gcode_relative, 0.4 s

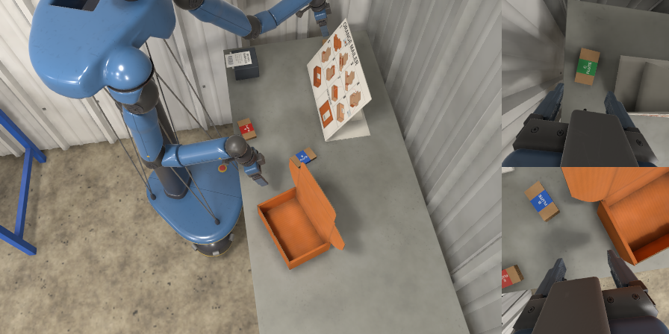R 409 -144 908, 34 11 -94, 38 -92 3, 80. L 495 642 907, 26 9 -96, 31 -95 0, 79. Base. Camera 663 -877 2404, -18 44 -88, 96 26 -6

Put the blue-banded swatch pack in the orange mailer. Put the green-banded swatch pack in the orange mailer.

M100 (base) 5.7 24.6 -1.7
